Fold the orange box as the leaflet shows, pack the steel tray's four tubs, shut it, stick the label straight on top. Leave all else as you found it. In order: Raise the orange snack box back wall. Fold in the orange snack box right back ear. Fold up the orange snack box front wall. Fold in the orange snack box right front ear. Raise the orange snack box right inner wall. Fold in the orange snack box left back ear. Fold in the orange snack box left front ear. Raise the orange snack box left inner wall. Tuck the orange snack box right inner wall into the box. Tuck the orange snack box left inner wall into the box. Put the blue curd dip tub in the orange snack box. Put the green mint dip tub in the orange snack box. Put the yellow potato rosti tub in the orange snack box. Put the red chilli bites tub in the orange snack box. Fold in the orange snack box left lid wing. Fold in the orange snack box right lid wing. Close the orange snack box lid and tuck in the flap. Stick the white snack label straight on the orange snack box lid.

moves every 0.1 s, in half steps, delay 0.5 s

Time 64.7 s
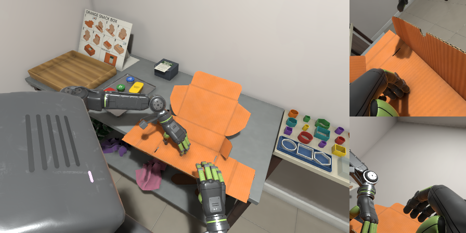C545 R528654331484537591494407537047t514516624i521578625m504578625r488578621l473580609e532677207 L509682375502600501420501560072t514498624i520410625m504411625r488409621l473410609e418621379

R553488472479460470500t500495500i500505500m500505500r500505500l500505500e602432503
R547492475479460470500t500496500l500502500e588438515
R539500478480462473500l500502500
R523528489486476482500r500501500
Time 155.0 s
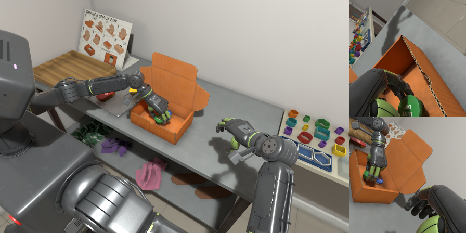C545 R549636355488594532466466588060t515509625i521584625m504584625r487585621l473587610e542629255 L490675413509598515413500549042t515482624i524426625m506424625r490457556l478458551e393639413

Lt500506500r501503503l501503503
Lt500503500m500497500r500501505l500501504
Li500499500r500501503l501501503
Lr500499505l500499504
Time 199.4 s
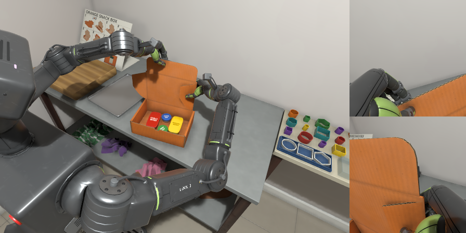C545 R521642422431571516512489599007t513539622i521561624m504559622r487561622l473563609e534642324 L494611431542589517470532410000t516455621i520443624m505444623r488446622l473443609e396605417

R512502488t502483500i500505500m500508501r500507500l499507500
R514502489t502487500
R520500490t501489499i500505500m500506500r500505500l500505500
R529494494t500500501m500504500
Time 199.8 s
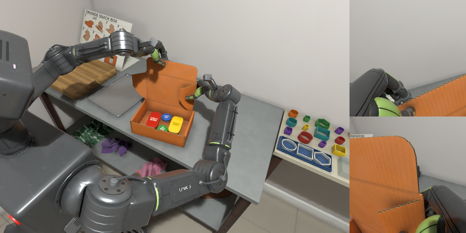C545 R521642421431571516511489599018t514533622i521566624m504565623r487568622l473570609e535643323 L494611431542589517470532410000t516455621i520443624m505444623r487446622l473443609e396605417

R539488496t499503501i500505501m500505501r500504500l500504500 Lt500478489r501502499
R544484496t499505501m500503500r500503500l500503500
R546474495t499504500i500499500m500499500r500500499l500499500
R558444489t500501500i500499500m500499500r500499500l500498500
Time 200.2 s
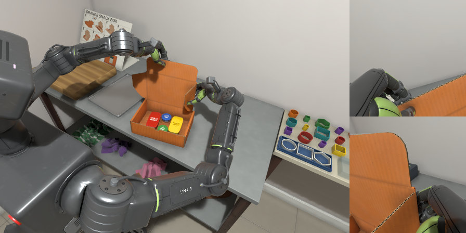C545 R524643419431571516512489599052t516509624i521577625m504577625r487578622l472580609e536643321 L494611431542589517470532410000t516455621i520443624m505444623r487446622l473443609e396605417

R557430487t500510499i500494499m500496499
R534454489t500503500i500499500m500499500
R508484497500500500500
hold
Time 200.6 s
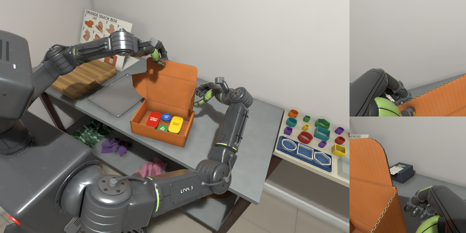C545 R533641418431570516512489599058t515509624i521582626m504582626r487582622l472585609e537640322 L494611431542589517470532410000t516455621i520443624m505444623r488446622l473443609e396605417

Ri500501500
Rt500499500
hold
R498500499
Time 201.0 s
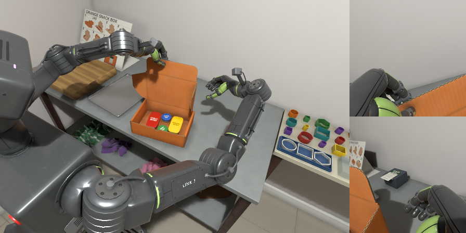C545 R543630415431570516512489599048t515516624i521578625m504579625r487581622l473583609e539630325 L494611431542589517470532410000t516455621i520443624m505444623r488446622l473443609e396605417

hold
Li499526486l499500500
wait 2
L501510498t500481491i499523488l500501500
Lt499489495i499516493m500506497r500501500
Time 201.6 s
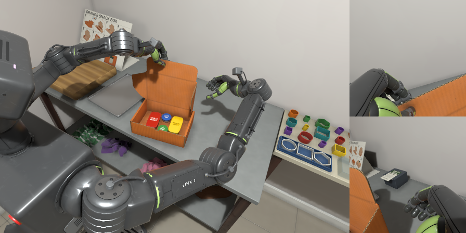C545 R543630416431570516512489599052t515513624i521580625m504580625r487581622l473583609e539629325 L494611431542589517470532410000t516455621i520443624m505444623r488446622l473443609e396605417

L501508498t500496499i500506498m500502499l501500500
L501506498t500501500i500499500m500499500r500499500l500498500
Lt500503500i501497500m500497500r500497500l500496500
L499500497t500501500i500500499m500499500r500499500l500498500
R499498497 L485472493t500502500i500498500m500498500r500497500l500497500
L467446489498500499500t500509501i500493501m500493501r500490500l500492500
R495496497 L440446501494504493500t499519502i500484500m500487501r500485499l500487501
R491490496501500498500r500497500l500497500 L416458514491510487500t499512502i500493500m499494501r500491499l500492500e415508516
R479452488504504486500t500508500i500496500m500498500 L397474531488514483500t499517502i500488500m499487501r500487500l500487500e389524515
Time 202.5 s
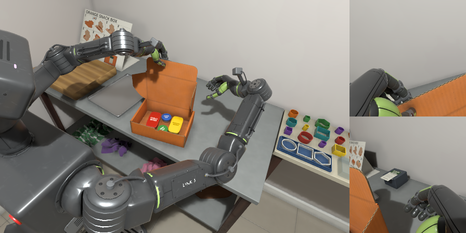C545 R544631416431570516512489599052t515513624i521580625m504580625r487581622l473583609e539630325 L494611431542589517469531410001t516457621i520441625m505442623r488444622l473442609e396605417

R467410476509510476500t500505500i500495500m500495500r500496500l500496500 L391486540484516482500t500508501i500497501m499494501r500494500l500494500e382540507
R460390468513512473500t500505500i500495500r500496500l500496500e525476461 L395508546482514483500t500512500i500491500m500488500r500489500l500491500e384550497
R456398471513512473500t500505500i500497500m500498500r500494500l500495500 L408526550482508483500t500505500i500498500m500497500r500497500l500497500e398550488
R449414487510514474500t501518496i500491498m500496499 L422546559481502484500t500508500i500494500m500493500r500493500l500494500
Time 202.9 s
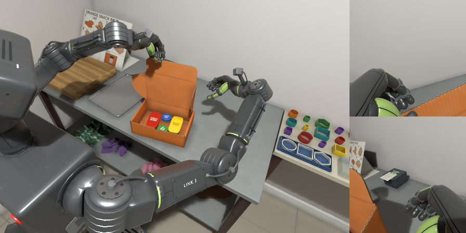C545 R544631415431570516512489599052t515513624i521580625m504580625r487581622l473583609e539630325 L488603430544589515469530410017t516466622i521433625m505435624r488435622l472433609e391602418

R436432505507516475500t500503500i500498500m500499500r500496500l500497500 L429564566480500486500l500495500
R419456526507518477500t501510498i500493499m500495499 L435572569482498487500t500505500i500495500m500495500r500495500l500495500
R407474543506520478500t499494502i500500501m500497501r500498500l500498500 L438574566482496487500t500503500m500497500l500496500
R399486550505520480500t500503500i500498500m500499500 L457578555485498489500i500498500l500498500
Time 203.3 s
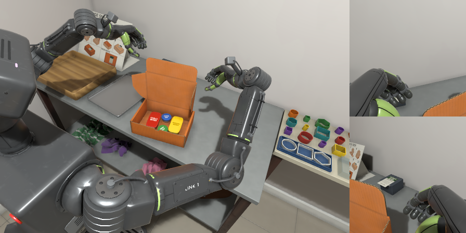C545 R538616412443578524515481597042t515519624i521576625m504576625r487577622l473578609e542627319 L467601438555583500463524410042t515481624i521424626m504424625r488423622l472422610e366610419

R404490550504518482500t499494502i500502501m500499501 L482586543490498493500
R440494529503512488500t500496500 L513594528
R481496507 L533592515498500499500
Rt500498500 L530558503
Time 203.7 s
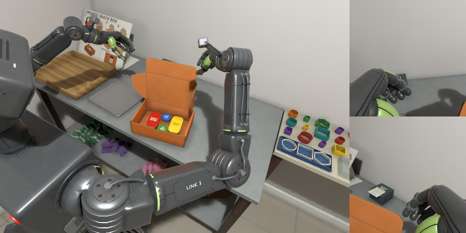C545 R526602413462586535522472593029t515528623i521570625m504573625r487572622l473574609e543621320 L452613451564576488465515408056t515489624i521418625m504417625r488417622l472415610e349621414

L512518497
R500498496
hold
hold
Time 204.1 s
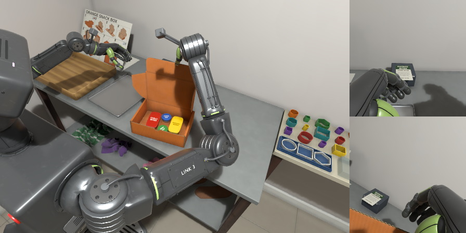C545 R508600423478588541530466589030t515525625i521570625m504571626r487570622l473573609e538617331 L447632461569571483467509406060t515490624i521416625m504416625r488416622l472413610e344629411

hold
L504496497
R504500497
L502496496
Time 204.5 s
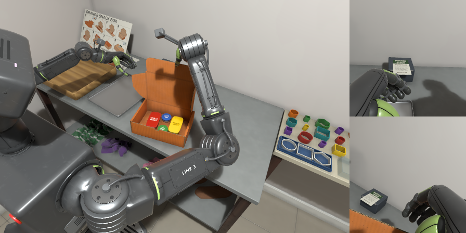C545 R508600423478588542530465589032t515523624i521570626m504570626r487570622l473573609e538617331 L451639462569571483467509406060t515491624i521416625m504416625r488416622l472413610e346633411

hold
hold
R493518501497500501500t500501500i500499500m500499500r500497500l500497500 L515506483e504500502
R486538507496498503500t501508498i500495499m500497499r500495500l500494500 L529516467500502500500
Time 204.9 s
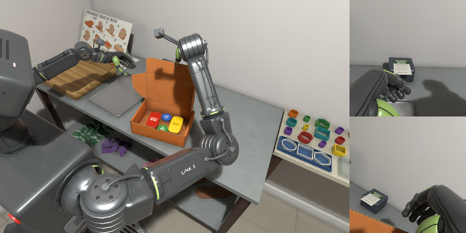C545 R508600423478588542530465589032t515523624i521570626m504570626r487570622l473573609e538617331 L451639462569571483467509406060t515491624i521416625m504416625r488416622l472413610e346633411

R482548511495496502500t500505500i500495500m500495500l500496500 L535520463
R482544509t501513497i500493498m500496499l500497500 L533520467500502500500
R489526504498498499500t500500501i500498500m500497500 L522510477
R496506498t501509498i500494499m500497499
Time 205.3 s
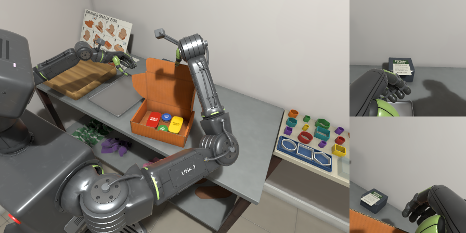C545 R508600423478588542530465589032t515523624i521570626m504570626r487570622l473573609e538617331 L451639462569571483467509406060t515491624i521416625m504416625r488416622l472413610e346633411

Rt499495501i500503501m500501500
Rt500507498i500497499m500498499r500497500l500497500
Rt501514496i499493498m500495499 L499498497
Rt503525490i499487496m501492498
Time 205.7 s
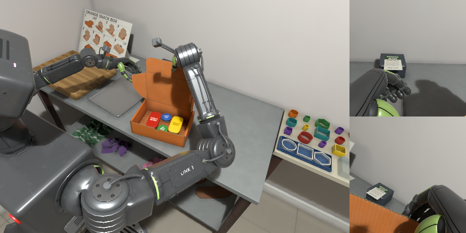C545 R505610426477589538529469591017t516533623i521564624m504566625r487566622l473568609e536622331 L458644455568571482465509407060t515491624i521416625m504416625r488416622l472413610e349635411

Rt503521491i499488496m501493498
Rt502517491i500487495m500494498r500495500l500496500
Rt502517491i500486494
Rt502518490i500485494m500495498
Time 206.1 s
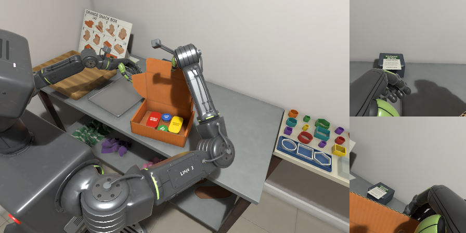C545 R504610426477590538528469591013t516535623i521562624m504564624r487564622l473566609e536623331 L458644454568571482465509407060t515491624i521416625m504416625r488416622l472413610e349635411

Rt502520489i499484493m501495498
Rt502522488i499481492m501492497r500497500l500497500
hold
R499498497t503523488i498480492m500491497l500497500
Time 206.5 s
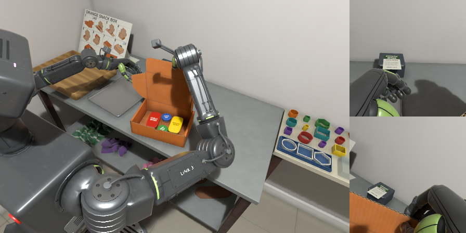C545 R504611426477590538528469591000t517546620i521558624m504558623r487560622l473562609e536623331 L458644454568571482465509407060t515491624i521416625m504416625r488416622l472413610e349635411

R500502500t502524487r501494497
R501506503
R501508503t502525486i499479491m500490496l501497499
R502508501
hold
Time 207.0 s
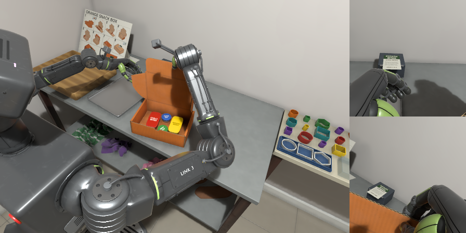C545 R505611426477590538528469591000t517546620i524558624m505557624r487557622l473559609e536623331 L458644454568571482465509407060t515491624i521416625m504416625r488416622l472413610e349635411

Rt501526485r500497499l500499500
hold
R496510498
R496514498i493479489l500498499
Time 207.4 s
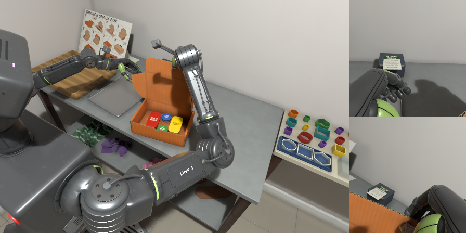C545 R504610426477589539528468591000t517546620i521557624m504557624r488556621l472558609e536623332 L458644454568571482465509407060t515491624i521416625m504416625r488416622l472413610e349635411

R496516498
R497516501497500501500
R497516501i495478489r501496499l501499500
hold
hold
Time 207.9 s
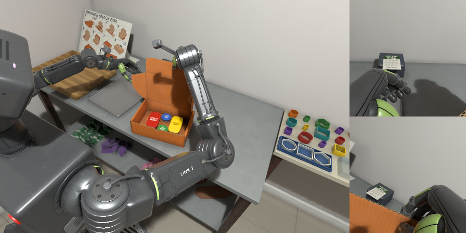C545 R505611426477589539528468590000t519545621i526557625m504556624r488556621l473558609e536623331 L458644454568571482465509407060t515491624i521416625m504416625r488416622l472413610e349635411

Rt501525487i499478490m501490495
R500518500 L503498499
L514502498
L525504498
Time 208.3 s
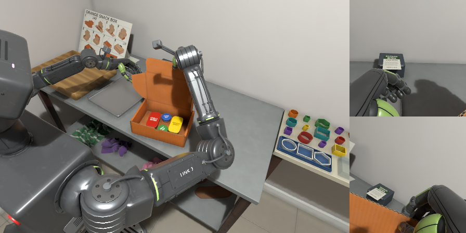C545 R505611426476589539528467590000t518546620i523557625m504556624r488556621l473558609e536623331 L458644454568571482465509407060t515491624i521416625m504416625r488416622l472413610e349635411

R500520500 L524504491500504500500
Rt500524487i499477489r500495498 L514500484500506500500
L507498477500508500500
L503498470500510500500
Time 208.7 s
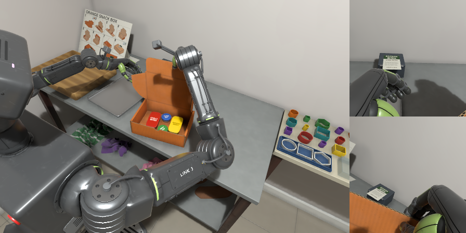C545 R505611426476589539528467590000t518546620i520558625m504556624r488556622l474558609e536624331 L458644454569571482465509407060t515491624i521416625m504416625r488416622l472413610e349635411

L504498469500512500500
L508498468500512500500t500501500
L512498470500512500500
L514498469500512500500t501503500
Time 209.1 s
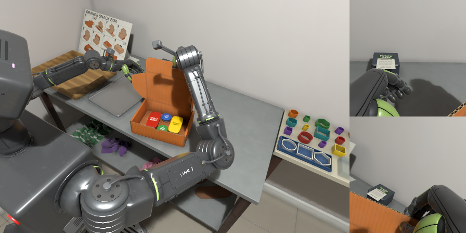C545 R505611426476589540528467590000t518547621i521558625m505557625r488556622l474558609e536624331 L463645452568570479462509408060t515491624i521416625m504416625r488416622l472413610e353636412

L521500470500510500500t502503500
Rt499523487i499477488m500489494 L523500473500508500500t503504501
L517500483
Lt504503501
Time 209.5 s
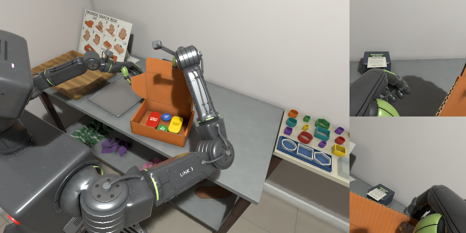C545 R505611426476589540528467590000t518547621i521558625m505557625r487556622l474558609e536624331 L463645446566571475456509411058t514489624i521416625m504416625r488416622l472413610e352637412

Lt504503500
hold
L505498494t502499500i500503500m500504500r500503500l500504500
L513498477500496500500t501500500i500501500m500501500
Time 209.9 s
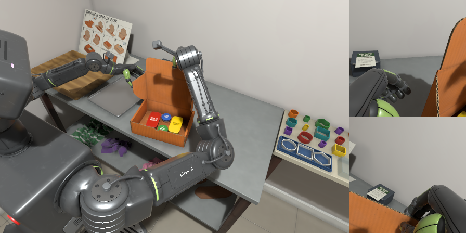C545 R505611426476589540528467590000t518547621i521558625m504557624r487556622l474558609e536624331 L467645441564571470449509415059t513490624i521416625m504416625r488416622l472413610e354637412

R501520498 L520498461500494500500t501491500i500505500m500503500r500506500l500506500
L526498463t503478497i500512499m500506499r500506500l500505500e514502504
Rt499522488l500498499 L527496475t504474495i500515498m500509498r500505500
L523494489t505466490i500520496m500513498
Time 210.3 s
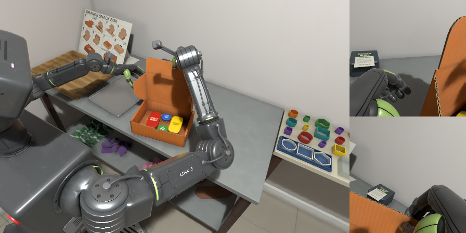C545 R505611426476589540528467590000t517547621i519558625m504556624r487556622l473558609e536624331 L467645440564571469449509415060t514491625i521416625m504416625r488416622l472413610e354637412

L520494494t504477493m500511499r500508500l500508500
L520494494t501517504i501495502m500499502r500502500l500502500
L522494490t501525506i501493502m500496502r500502500l500502499
L522494490t501528505i501492502
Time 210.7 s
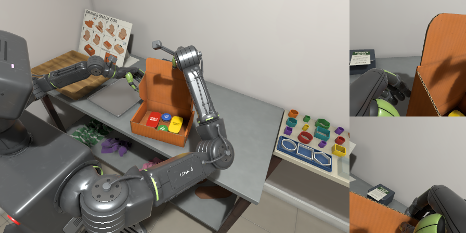C545 R504611426476589540528467590000t517547621i519558625m504557624r487556622l473558609e536624331 L471645434564571471451509414039t513478624i521425625m504421625r488422622l472421610e356638412

L516496499t502514501i500501500m500501500r500502500l500502500
L513496501t502505501m500502500
Rt498522488l500499500 L511496501t502500500i500506499m500504500r500503500l500503500
L511496501t502486499m500501500r500505500l500505500
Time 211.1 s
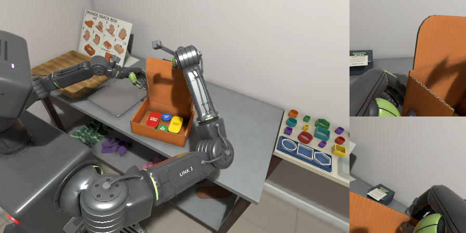C545 R504611426476589539528467590000t517547621i519558625m504556624r487556622l473558609e536624331 L474644433565571471451509413023t514468622i521430625m504430625r488427622l472425610e359638413

L511496501t502485498i500503499
L511496501
Rt498521488i501476488m501488493 L510496502t501490499i500502500m500501500r500503500l501503500
L509496504t501492499
